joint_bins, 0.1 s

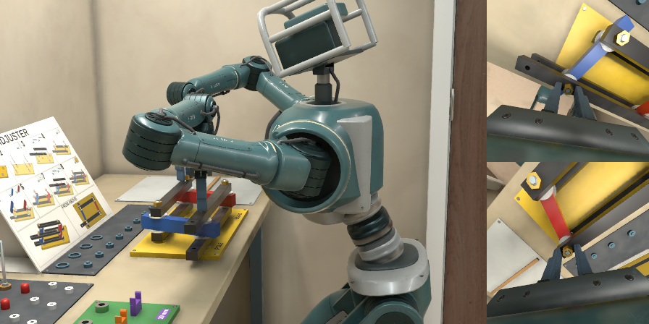R joints 123 42 -111 113 -67 83 90, 397 -157 113, 0 0 -100, 41 91 0, 25. L joints 109 40 -86 133 -68 92 -71, 283 112 114, 0 0 -100, 26 -96 0, 25. Torso joints 247. Base. Camera -96 1515 516, 19 -96 -21, -98 -19 -2

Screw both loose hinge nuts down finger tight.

124 129 133 128 126 131 88 58 134 128 122 128 130 124 167 58 128 128 128 128
